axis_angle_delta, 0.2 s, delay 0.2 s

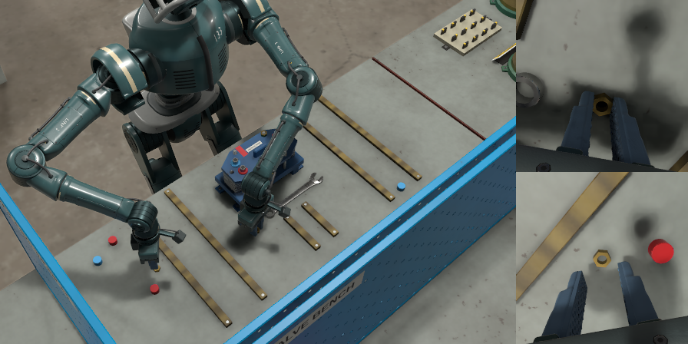R 368 -374 872, 0 0 -100, 82 -57 0, 31. L 452 -84 831, 0 0 -100, 26 -97 0, 17. Base. Camera 1197 -698 2364, -47 39 -80, 64 77 0

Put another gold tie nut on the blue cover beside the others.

right position: 0.1 0.0 -2.5; rotation: 0.00 -0.02 1.00 11.1
left position: 0.0 0.0 0.0; gripper: 0.0
